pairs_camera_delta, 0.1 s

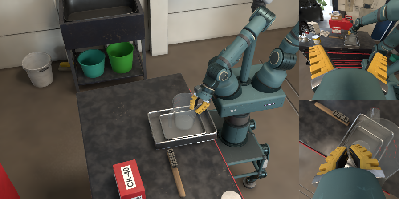R 212 47 1627, -43 86 26, -78 -50 38, 1. L 715 -143 1532, -97 26 1, -17 -66 74, 87. Camera 1359, -3 -71 -71

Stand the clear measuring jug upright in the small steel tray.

R: position x=+1 y=+16 z=+16 rotation rx=+0.3 ry=+0.0 rz=-0.2 grip=-1 | L: position x=+0 y=+0 z=+0 grip=+1
